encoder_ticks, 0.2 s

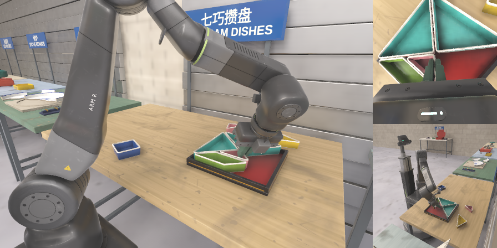R joints 41 31 80 34 74 -95, 465 -261 40, 32 43 -84, 70 -70 -10, 3. Torso joints 266. Base. Camera -52 -435 320, 76 56 -34, 60 -80 0
2510,2404,2957,2435,2895,966,3,266,0,0,2048

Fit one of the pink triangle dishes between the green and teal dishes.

2513,2404,2958,2439,2894,960,20,266,0,0,2048
